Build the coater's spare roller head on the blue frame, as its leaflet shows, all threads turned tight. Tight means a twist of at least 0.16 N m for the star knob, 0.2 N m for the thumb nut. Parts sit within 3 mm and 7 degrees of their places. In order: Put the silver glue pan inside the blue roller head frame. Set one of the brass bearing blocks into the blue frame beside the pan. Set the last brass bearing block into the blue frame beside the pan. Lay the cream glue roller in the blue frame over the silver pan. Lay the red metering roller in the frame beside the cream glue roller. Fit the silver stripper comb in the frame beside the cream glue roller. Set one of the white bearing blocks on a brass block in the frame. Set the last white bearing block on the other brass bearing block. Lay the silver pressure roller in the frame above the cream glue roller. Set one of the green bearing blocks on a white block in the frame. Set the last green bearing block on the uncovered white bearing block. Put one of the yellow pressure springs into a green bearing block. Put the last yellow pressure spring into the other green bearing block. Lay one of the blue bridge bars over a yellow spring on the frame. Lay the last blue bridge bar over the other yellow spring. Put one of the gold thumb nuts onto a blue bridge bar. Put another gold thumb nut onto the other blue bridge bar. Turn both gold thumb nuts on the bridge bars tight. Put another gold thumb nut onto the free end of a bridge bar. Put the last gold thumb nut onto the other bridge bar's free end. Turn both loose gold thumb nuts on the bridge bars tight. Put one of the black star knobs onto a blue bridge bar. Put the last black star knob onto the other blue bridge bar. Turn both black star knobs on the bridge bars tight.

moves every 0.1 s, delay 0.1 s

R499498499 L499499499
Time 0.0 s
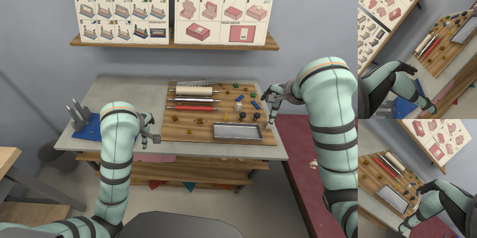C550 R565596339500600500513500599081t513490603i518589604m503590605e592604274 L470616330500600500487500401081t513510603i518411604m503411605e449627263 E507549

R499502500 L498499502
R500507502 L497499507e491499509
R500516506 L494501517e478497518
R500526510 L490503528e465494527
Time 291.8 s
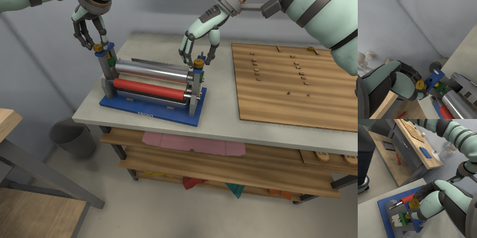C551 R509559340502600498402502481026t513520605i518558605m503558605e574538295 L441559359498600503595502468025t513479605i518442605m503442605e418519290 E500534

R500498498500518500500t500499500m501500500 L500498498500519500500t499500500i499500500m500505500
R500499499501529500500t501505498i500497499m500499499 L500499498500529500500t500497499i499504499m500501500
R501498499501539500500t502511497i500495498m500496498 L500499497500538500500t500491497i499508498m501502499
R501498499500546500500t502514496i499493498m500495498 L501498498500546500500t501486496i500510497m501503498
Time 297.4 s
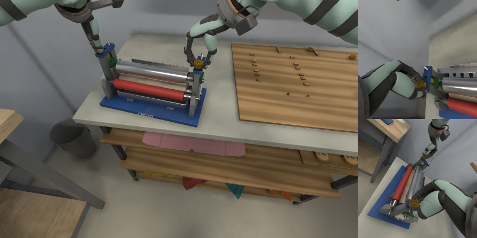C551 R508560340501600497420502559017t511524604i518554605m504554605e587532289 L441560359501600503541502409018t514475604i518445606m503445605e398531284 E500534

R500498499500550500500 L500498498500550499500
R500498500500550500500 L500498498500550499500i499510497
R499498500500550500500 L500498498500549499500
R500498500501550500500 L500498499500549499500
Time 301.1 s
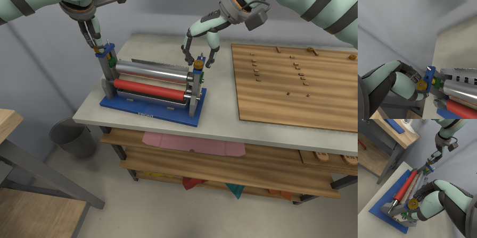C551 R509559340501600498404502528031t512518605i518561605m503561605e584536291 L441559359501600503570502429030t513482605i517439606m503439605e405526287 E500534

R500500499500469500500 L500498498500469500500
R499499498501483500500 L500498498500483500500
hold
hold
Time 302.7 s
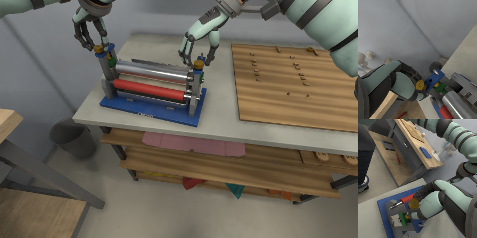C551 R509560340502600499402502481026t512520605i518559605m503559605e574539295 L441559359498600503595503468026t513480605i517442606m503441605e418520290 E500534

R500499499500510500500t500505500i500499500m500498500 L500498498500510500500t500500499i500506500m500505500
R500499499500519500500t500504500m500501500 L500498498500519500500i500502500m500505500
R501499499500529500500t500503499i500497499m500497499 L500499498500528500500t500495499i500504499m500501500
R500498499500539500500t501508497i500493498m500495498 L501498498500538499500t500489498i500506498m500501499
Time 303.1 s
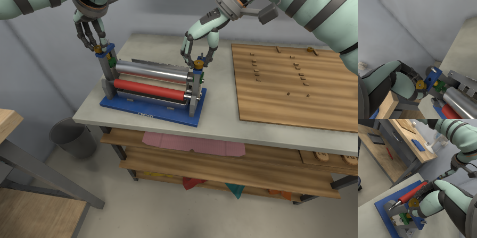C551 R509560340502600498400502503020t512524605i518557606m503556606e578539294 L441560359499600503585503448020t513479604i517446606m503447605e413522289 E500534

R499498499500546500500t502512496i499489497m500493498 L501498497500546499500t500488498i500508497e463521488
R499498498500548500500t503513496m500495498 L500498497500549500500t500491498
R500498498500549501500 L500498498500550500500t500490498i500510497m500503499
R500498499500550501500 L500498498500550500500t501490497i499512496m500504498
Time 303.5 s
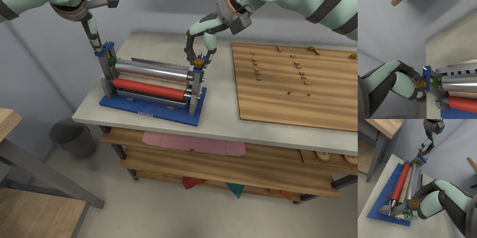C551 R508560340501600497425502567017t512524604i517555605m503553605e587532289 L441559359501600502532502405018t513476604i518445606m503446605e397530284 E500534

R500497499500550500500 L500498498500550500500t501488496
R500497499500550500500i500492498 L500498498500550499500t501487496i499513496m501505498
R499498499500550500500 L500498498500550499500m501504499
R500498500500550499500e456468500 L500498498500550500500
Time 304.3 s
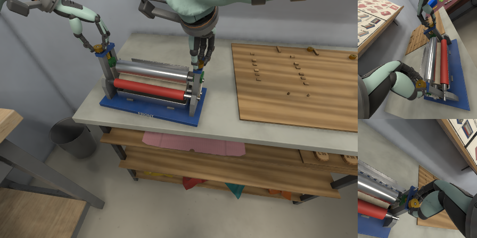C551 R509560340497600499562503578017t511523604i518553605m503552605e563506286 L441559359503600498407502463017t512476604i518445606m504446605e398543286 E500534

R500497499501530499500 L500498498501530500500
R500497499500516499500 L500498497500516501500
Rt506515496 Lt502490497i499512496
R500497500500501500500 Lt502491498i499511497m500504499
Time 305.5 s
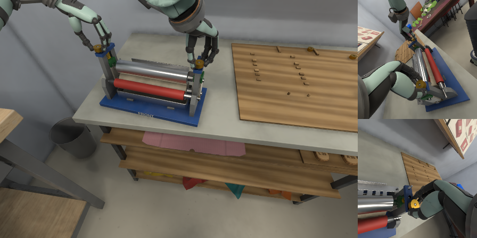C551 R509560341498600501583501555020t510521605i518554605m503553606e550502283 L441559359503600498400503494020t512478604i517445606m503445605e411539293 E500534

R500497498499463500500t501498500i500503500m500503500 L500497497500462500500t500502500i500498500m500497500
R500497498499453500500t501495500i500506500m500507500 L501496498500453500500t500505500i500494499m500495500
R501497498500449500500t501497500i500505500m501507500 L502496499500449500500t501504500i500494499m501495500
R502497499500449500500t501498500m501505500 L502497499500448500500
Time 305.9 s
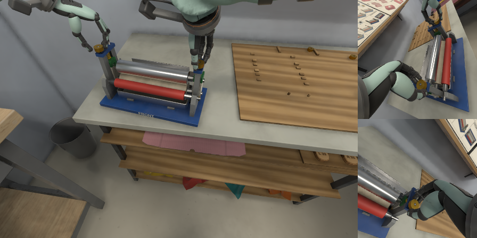C551 R508559340498600499537502593027t511518605i518558605m503558606e566506286 L441559359502600499421501438027t512480604i517440606m503441605e396543285 E500534

R502498499500449501500t501500500m501501500 L502498499501448499500i500499500m500499500e490489491
R501498499500448501500t501500500 L502498499501448499500i500501500
R501499499500448500500 L502498499500449499500i500502500
R502499499499449500500t501500500 L501498499500449500500
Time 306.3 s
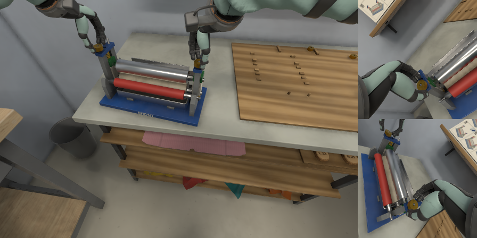C551 R508558340500600498460502592031t512518605i518561605m504561606e584520287 L441558359502600502489502401031t513482604i517438605m503439605e390537280 E500534

R502500499499449501500 L501499499500449500500
R501500499499448501500 L501499500500448500500
R500501499500448500500 L500500500500448500500
R500501498500450501500 L500500499500450501500
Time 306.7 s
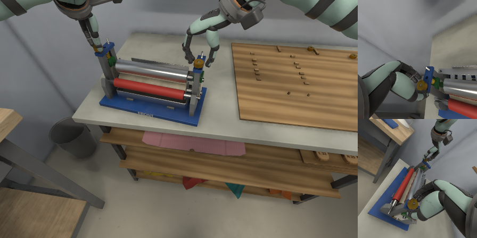C551 R509559340502600498407502537031t513518605i518561605m504561606e586533289 L441558359501600503562502422031t513482604i517439605m503439605e400528285 E500534

R500501498500458501500 L500500498500458501500
R500500498500469500500 L501499498500468500500
R499499498501483499500 L500498498500483500500
R499498498 L500498497
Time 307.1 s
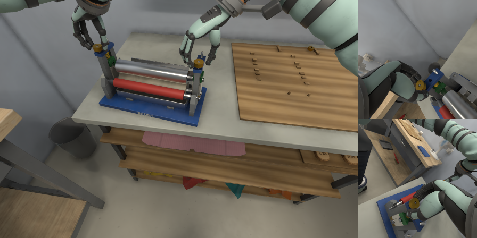C551 R509559339501600498402501481031t513518605i518561605m504561606e576538294 L441559359499600503595502468031t513482604i517439605m503439605e417520289 E500534

R500498498500500500500
L500498498500500500500
Rt500503500i500497500m500497500 Lt500497500i500503500m500503500
R500499499500501500500t500506500i500492500m500494500 L501499499500501500500t500492500i500508500m500509500
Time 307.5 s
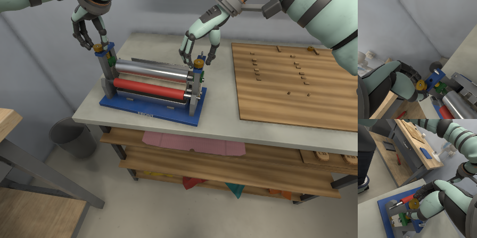C551 R509559340501600499402501480030t513518605i518561605m504561606e575538295 L441559359498600503595503469031t513482604i517439605m503439605e418519290 E500534

R500498498500503500500i500494500 L500499499500502500500t500498500i500501500m500501500
R500498498500506500500t500505500i500495500m500494500 L500498498500505500500t500493499i500504499m500502499
R500498499500509500500t500505500i500501500 L500498498500510500500t500501500i500504500m500504500
R500498499500518500500t500500499i500499500m500498500 L500499498500519500500m500505500
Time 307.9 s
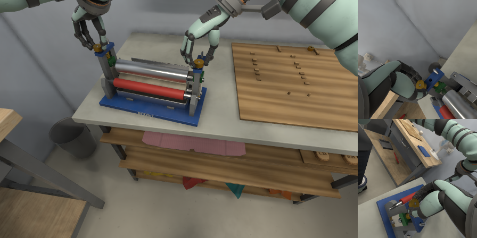C551 R509559340501600498401501486020t513523605i518556606m504556606e576538294 L441559359498600503593503463022t513478604i517444605m503443605e417520290 E500534

R500499499500529499500t500505498i499495498m500497498 L500499498500528500500i500499500
R500499499500539499500t501510497i499491498m500495498 L500498498500538500500t500496499i500501499m500500499
R500498499501546500500t502513497i499489497m500495498 L501498498500546499500t500490498i500504498m501500499
R500498499501549500500 L501498497500549499500t501486497i500509498m501503499
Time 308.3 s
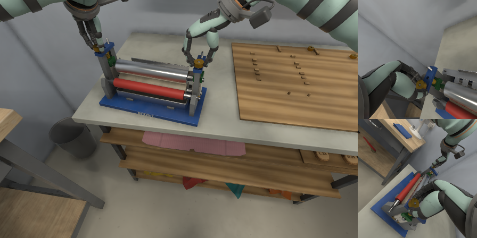C551 R508560340502600498406503534018t512524604i518555605m504554605e584536291 L441559359500600503565502424020t513478604i517445605m503446605e406525287 E500534

R500498499500549501500t503513496 L500498497500550500500t500490498i500508498m501504499
R500498499500550501500 L500498498500550500500t500493498
R500498499500550500500t503514496 L500498498500550500500t500492498i500509498m500505498
R500498499500550500500 L500498498500550500500t501490497i500510497
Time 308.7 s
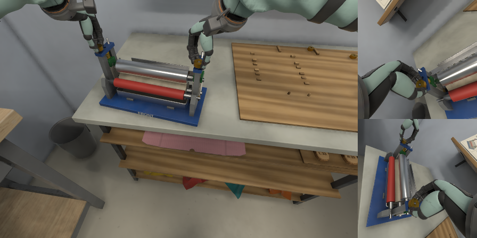C551 R508560340500600497456502590017t512524604i518554605m504553605e587525287 L441559358502600502495502400018t513476604i518445605m504446605e392535281 E500534

R500498499500550500500 L500499498500550500500
R500498500500550500500 L500499498500550499500i499510497
R500498500500550499500 L500498498500550499500
R500498500500550499500 L500498498500550500500t501490497
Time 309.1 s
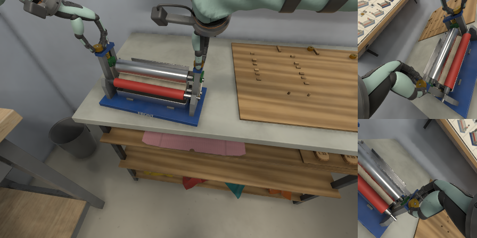C551 R508560340497600498529503596017t511523604i518553605m504553605e574512286 L441559358503600500427502431017t513475604i518445605m503446605e391542282 E500534

R500498499500548499500 L500498498500548501500
R501498499501541499500 L501498498500541501500
R501497499501530499500t505514496 L501498498500530500500
R500497499500516500500 L501498497500516501500
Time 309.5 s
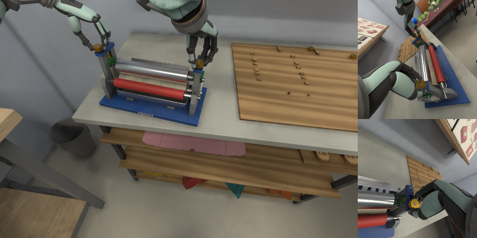C551 R509560340498600501582501557017t510523604i518553605m503553605e553503284 L441559359503600498400503491017t513475604i518445605m503446605e407541291 E500534

R500498499499506500500 Lt501492498i500509497
Lt501494499i500508498m500504499
Rt506515496 L500498497t501492498i500508498
R500498499500499500500t505511497i500494498m500498499 Lt501493498i500507498m500503499
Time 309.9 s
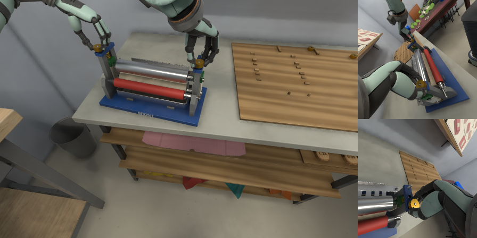C551 R509560340498600501587501549017t510523604i518553605m503553605e548502283 L441559358503600498400503500018t513476604i518445605m503446605e413538293 E500534

R500498499500498500500t502504500i500498500m500499500 L500498497500498500500t500497499i500502499m500501499
R500498500499495500500t500499500i500501500m500501500 L500498497500494500500t500501500i500499500m500499500
R500497500499485500500t500499500i500501500m500502500 L500498497500485500500t500501500m500499500
R500497498499475500500t500499500i500502500m500502500 L500497497500475500500t500502500i500498500m500498500
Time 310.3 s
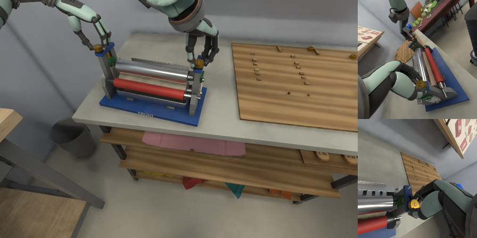C551 R509559341498600501584501555020t510521605i518554605m503553605e549502283 L441559358503600498400503494020t513477604i518444605m503445605e412539293 E500534

R500498498499463500500t500498500i500503500m500503500 L501497498500462501500t501503500i500498500m500498500
R500497498500453501500t500495500i500506500m500506500 L501497498500452500500t500504500i500496500m500496500
R501497498500449501500t501496500m500506500 L502496498501448499500i499496500m501496499e470503480
R501497498500449500500t502498500 L503497499501448500500t500502500
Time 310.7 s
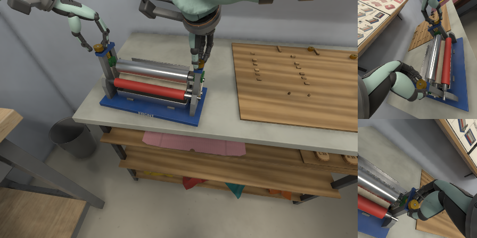C551 R508559340498600499537502593027t510518605i518558605m503558605e566506285 L441559358503600499421501438027t513480604i518440606m503441606e396543285 E500534

R501498498500449500500 L502498499500449500500i500499500m500498500
R502499499499448501500 L502498499500449499500t500501500
R502499499499448501500 L502498499501448499500i500501500
R502499499500448501500 L502498500501448500500
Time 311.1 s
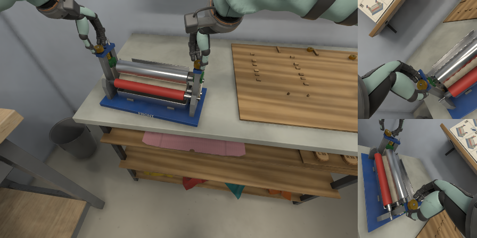C551 R508559340500600498461502592031t512517605i518561605m503561605e583520287 L441559359502600501489501401030t513481604i518438605m503439605e390538281 E500534

R501500499500448501500 L501499500500449500500
R501501499499449501500 L500499499500449500500
R500501499499449500500 L500500499500449500500
R500500498500450500500 L501500499500450500500
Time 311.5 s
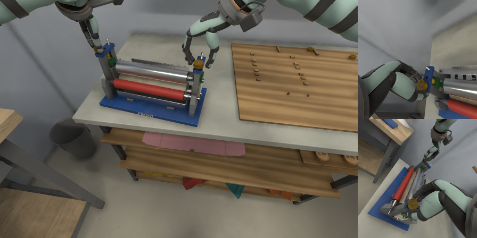C551 R509559340501600498407502537031t512517605i518561605m503561605e586533290 L441559359501600503562502422030t513482604i517439605m503439605e400529286 E500534

R500500498500458501500 L500499499500458501500
R500500498500469501500 L500499498500469501500
R500499498501483500500 L501498497500483500500
R499498498 L500498497500494500500
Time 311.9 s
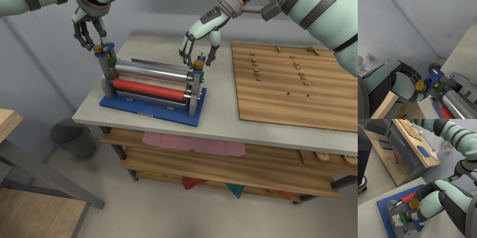C551 R509560340501600498402501481031t512517605i518561605m503561605e576538294 L441559359498600503594503467030t513482604i517439605m503439605e416521290 E500534

hold
hold
Rt501505500i500497500m500497500 L501499499500501500500t500498500i500503500m500503500
R501499499500502500500t501507500i500495500m500491500 L501499499500503500500t500492500i500505500m500509500
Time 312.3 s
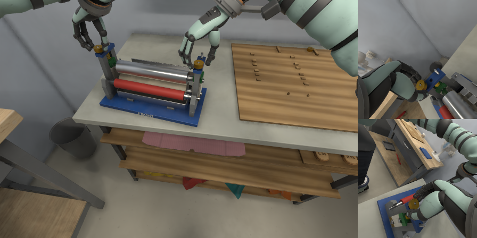C551 R509560340501600499402501480031t512517605i518561605m503561605e575538295 L441559359498600503595503469030t513482604i517439605m503439605e418520290 E500534

R500499499500506500500i500495500m500495500 L500499499500506500500t500491500i500505500m500508500
R500498498500510500500t500506500i500495500m500494500 L500498498500509500500t500496500i500506500
R500498498500519500500t500505500i500499500m500499500 L500498498500518500500t500502500i500506500m500504500
R500499499500529500500t500503499i500497499m500497499 L500498498500529500500t500498499i500502499m500502499e474511494
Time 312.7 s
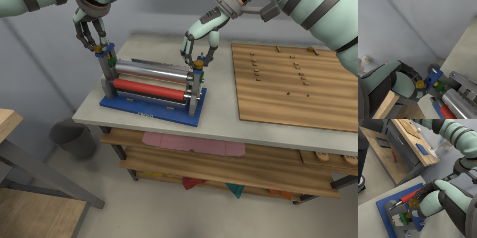C551 R509560340501600498400501492020t513524605i518556606m503556606e577538294 L441559359498600503591503458019t513477605i517445606m503445606e416521290 E500534

R500499499500539499500t501508497i500494498m500496498 L500498497500539499500t499491498i500504499m501503499
R500499499500546500500t501512495i499491497m500494497 L500499498500546499500t500485496i500506497m501503498
R500498499500549500500t502513496 L500498498500549500500i500508497m501504498
R500498499500549500500i499492498 L500498498500550500500t500486496i500509497m500505498
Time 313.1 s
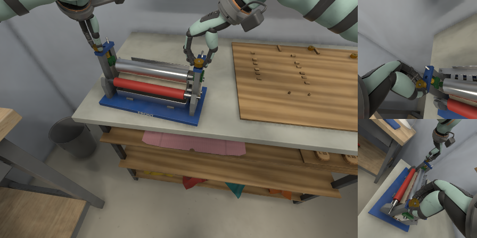C551 R509559339501600498414502552017t513525604i518555605m503554605e586534290 L441559359501600503549502413018t514476604i518445605m504446605e401527285 E500534

R500498500500549501500m501495499 L500498498500550499500m500506498
R500498500500550501500 L500498498500549499500
R500498500500550500500t501513496 L500498498500550500500
R500498500500550500500 L500498498500550500500
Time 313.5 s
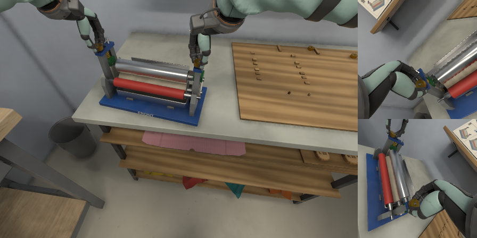C551 R508559340499600497473502596017t513524604i518554605m503554605e585522287 L441559358502600501476502403017t514475604i518445605m503446606e390536280 E500534

R501498499500550500500 L500498499500550499500
R501498499500550500500 L500498499500550499500
R501498500500550499500 L501498498500550500500
R501498499500549499500 L501498498500548500500
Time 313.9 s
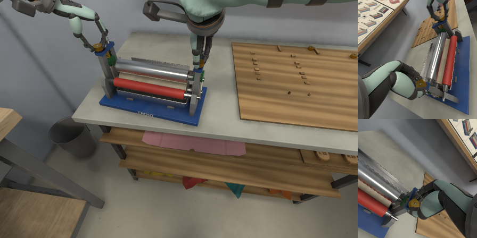C551 R509560340497600499547502588018t512523604i518553605m503553605e569508286 L441559358503600499415502447017t514475604i518445605m503446606e394543283 E500534

R501497499501541500500 L501498498500540500500
R501497499501530500500 L501497498501530501500
R501497499500516500500 L501498497501516501500
Rt504515496i499495498m500496498 L501498497500505501500
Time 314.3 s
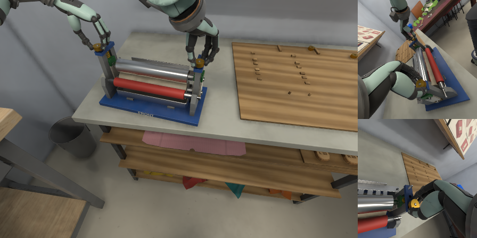C551 R509559340498600501586501551018t511523604i518553605m503553606e550502283 L441559358503600498400503498017t514475604i518445605m503446606e411539292 E500534

Lt499492498i499507498m501505498
Li499508498
Rt503512497i500496499m500497499 Lt499493498i499506498m500504498
R500498499500498500500t500504499i500498500m500499500 L501498497500498500500t500497499i500502499m500502499
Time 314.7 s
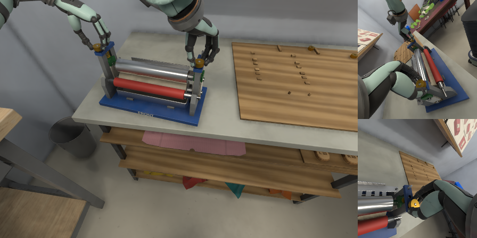C551 R509559340498600501587501550018t512523604i517553605m503554605e549502283 L441559358503600498400503500018t513476604i518445605m504446606e413538293 E500534

R500498499499495500500t499499500i500501500m500501500 L501498497500494500500t501500500i501500500m499500500
R501497499499486501500t500498500i500501500m500501500 L501497497500485500500t500501500i501499500m500499500
R500498498499475501500t500498500i500502500m500502500 L501497497500475500500t500501500i500498500m500498500
R501498498500463500500t500498500i500503500m500503500 L501496497500463500500t500502500i500497500m500497500
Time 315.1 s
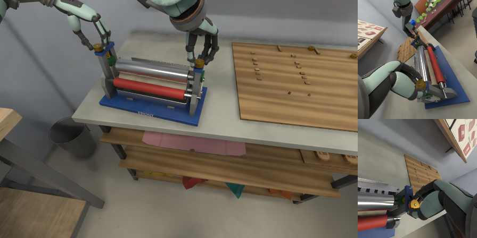C551 R509559340498600500578501563021t512521605i517554605m503555606e552502283 L441559358503600498401502484021t514477604i519444605m503444606e408540291 E500534

R501497498500453501500t500496500i500505500m500506500 L501496498500453500500t500504500i500495500m500494500
R501497498499449501500 L501497499500449500500t500504500i500496500m500495499
R501497498499448500500t501498500i500504501 L502497499501449499500i499497500
R501498498500448501500 L502497499501449499500t499502500i499500500m500499499
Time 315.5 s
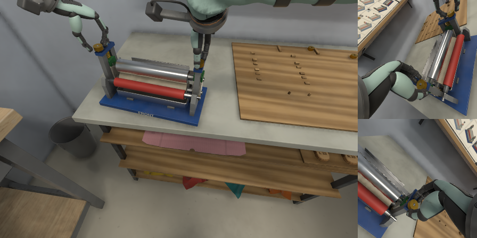C551 R508558340499600498519502598029t512518604i518559605m503560606e571509286 L441558358502600500435501424029t513480604i519439605m503439606e393542283 E500534

R501499498500448501500i500501500 L502498499500449500500m500501500
R502499499500449501500 L502498499500449500500
R502499499499449501500 L501498500500448499500
R501500499499448501500i500501500 L501499500500448499500
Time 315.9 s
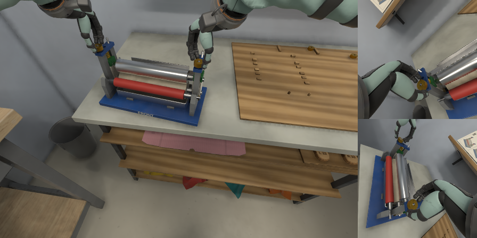C551 R508558340501600498444502583031t513517604i518560605m503561606e586524287 L441558358502600502508502400030t513482604i518439605m503439605e391534280 E500534

R501500499500448501500 L501500499500448500500
R501501499500449501500 L501500499500448501500
R500501498500450500500 L500499499500450501500
R500500498500458500500 L500499499500458501500
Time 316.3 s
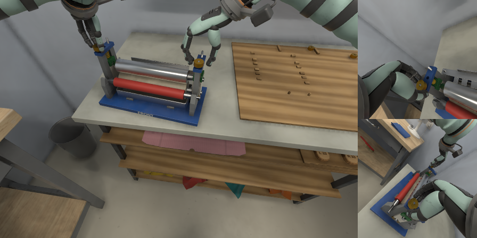C551 R509559340502600498402502519031t513517604i518561605m503561606e584535291 L441559359500600503576502436030t513482604i518439605m503439605e405525286 E500534

R500499498500469500500 L500499498500469500500
R499499498501483500500 L500498497500483500500
hold
hold
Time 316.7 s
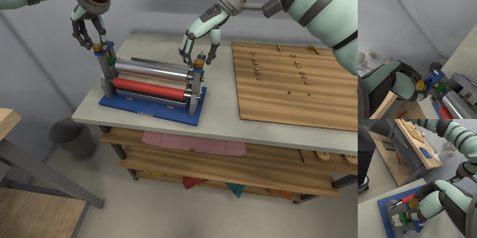C551 R509559339502600499402501480031t513517604i518561605m503561606e575538294 L441559359498600503595502469030t513482604i518439605m503439605e418519289 E500534

R500498498500500500500
R500499499
hold
Rt500503500i500497500m501496500 Lt500497500i500503500m500503500
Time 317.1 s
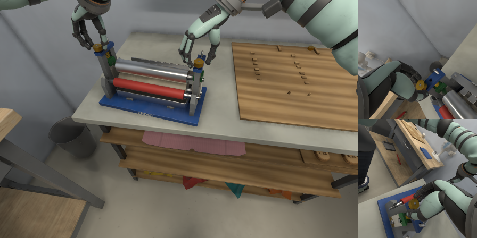C551 R509559339502600499402501479031t513517604i518561605m503561606e574538295 L441559359498600503595503469030t513482604i518439605m503439605e418519290 E500534

R501498498500501500500t500509500i500492500m501494500 L500498499500501500500t500495500i500508500m500508500
R501498498500503500500t500510500i500490500 L500498499500502500500i500505500m500505500
R500498499500505500500t500505500i500495500m500494500 L500499498500505500500t500496500i500505500m500505500
R500499499500509500500t500500499i500498500m500499500 L500499498500509500500t500499500i500501500m501500500
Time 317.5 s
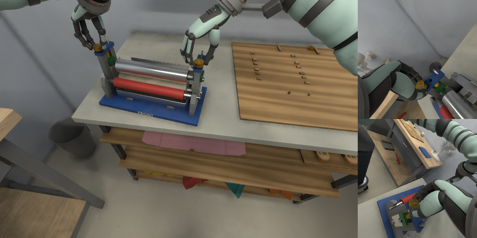C551 R509559339501600499402501483020t512523605i518556606m504556606e575538294 L441559359498600503594503467021t513478605i518445605m503445605e418519290 E500534

R500499499500519500500t501505498i500496498m500498498 L501498498500519500500t500495499i500504499m501502499
R500499499500529500500t501511497i500493498m500497498e519494492 L501498498500529500500t501490497i500508497m500503498
R500498499500539500500t502514496i499491497m500496498 L500498498500538499500t501487496i500509497m500504498
R500498498500546500500 L500498497500546499500
